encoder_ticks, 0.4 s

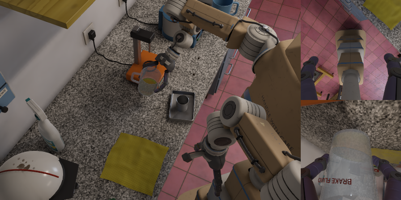R joints 99 52 137 102 84 -12 -11, 304 -515 131, 70 23 -67, -48 85 -21, 76, tips 0 -47 146, 0 45 147. L joints 122 -11 -98 96 -71 29 -70, 284 -15 302, 0 0 -100, 0 -100 0, 126, tips 0 75 146, 0 -74 147. Torso joints 643. Camera 551 275 1150, -18 -56 -81, -95 31 0
3171,2643,3607,3205,3003,1910,1922,76,0,-47,146,0,45,147,3436,1919,931,3144,1237,2382,1254,126,0,75,146,0,-74,147,643

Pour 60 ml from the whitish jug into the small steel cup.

3199,2722,3598,3183,2983,2048,1724,62,0,-25,143,0,14,141,3439,1920,930,3144,1238,2384,1254,126,0,75,146,0,-74,147,642
